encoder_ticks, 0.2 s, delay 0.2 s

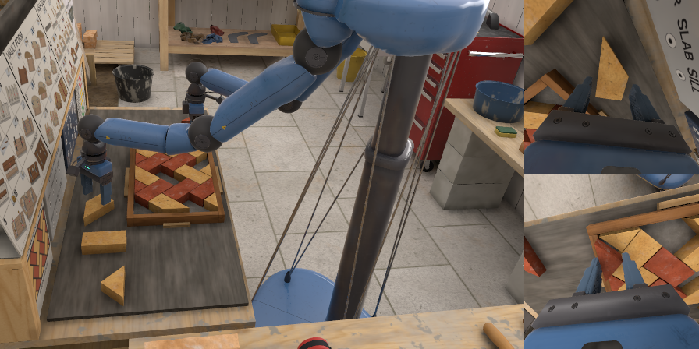R joints -15 24 80 0 -104 -19, 561 -83 104, 0 0 -100, -57 83 0, 38. L joints 15 38 52 0 -88 -115, 633 368 74, 2 1 -100, 99 -17 2, 66. Torso joints 716. Base. Camera -216 1310 971, 29 -79 -54, -91 -40 10
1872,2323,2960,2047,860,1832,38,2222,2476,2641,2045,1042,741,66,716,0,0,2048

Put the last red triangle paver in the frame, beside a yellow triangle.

1872,2325,2951,2047,867,1832,21,2220,2475,2636,2042,1053,743,66,716,0,0,2048
